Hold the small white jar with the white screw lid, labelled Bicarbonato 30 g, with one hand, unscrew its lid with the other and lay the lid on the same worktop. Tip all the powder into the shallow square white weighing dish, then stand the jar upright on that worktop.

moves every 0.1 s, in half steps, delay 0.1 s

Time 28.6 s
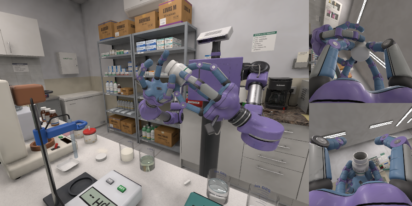C513 R514497372532428438510568427100t500432679i568500679m502552680r450498680 L527505365425442534475477406053t500536678i537500678m500464678r464500678

L502502499t500510500i510500500m500490500r490500500
Lt500517500i517500500m500482500r482500500
Lt500513500i513500500m500486500r485500500
Lm500492500r492500500
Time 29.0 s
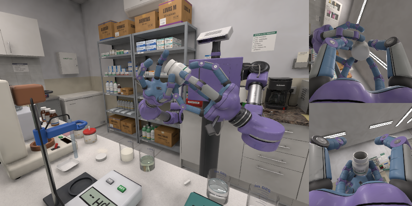C513 R514497372532428438510568427099t500432679i568500679m503551680r451497680 L527506365425443534475477406076t500548679i547500679m500453678r454500679

Lm500495501
Li502501500m500495501
hold
Lm499494501
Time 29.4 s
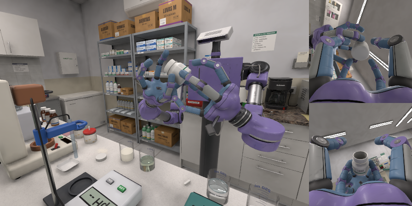C513 R514497372532428438510568427099t500432679i568500679m503550680r451497680 L527506365425443534475477406088t500555679i554499679m500448678r446500678

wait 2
Lm499494501
Li502502501m499493502
R495498503 L502502499
R487496506501502502500 L505504497
R478496504503506510500 L511508495
R469498499506510522500 L518514491i500499500m499499500
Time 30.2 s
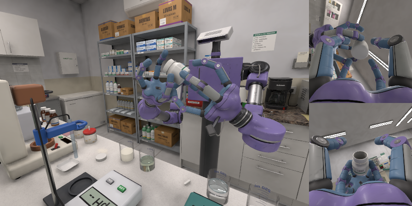C513 R513496372532429438510568427099t500432679i568500679m503550680r451496680 L527506365425443534475477406093t500555679i556501679m500443680r446500678

R463502487511516537500 L525522488i499499499m500503499
R456510472517522550500 L532526484m500504499
R444518462520528559500 L533526486
R429524458523530562500 L530522488
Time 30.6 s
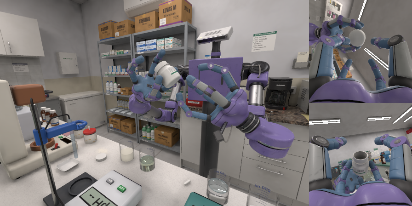C513 R506498369541443429484572433099t500432679i568500679m503550680r451496680 L533510363425443534475477406092t500555679i555500679m499443679r446500678

R413524462526532563500 L523518491
R399522469527534560500 L516512492
R387518481527536556500 L509506496
R378512492526536550500
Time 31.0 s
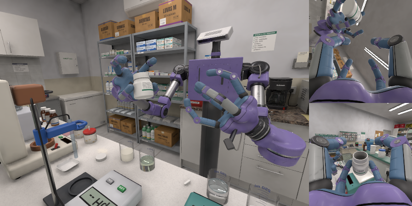C513 R488504361542476412439564454099t500432679i568500679m503550680r451496680 L538514361425443534475477406091t500555679i555500679m499444679r446500678

R377506501524534546500
R376502510524532542500
R378498518522532536500
R380492527520532533500
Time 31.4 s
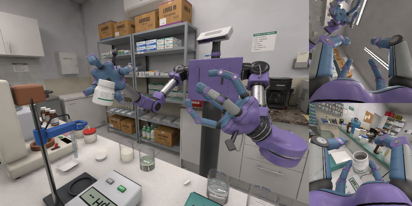C513 R465507360526501403414546478099t500432679i568500679m503550680r451496680 L538514360425443534475477406091t500555679i555500679m499444679r446500678

R382488532519530531500
R385484537520530528500
R386480545519530526500
R391478550518528524500
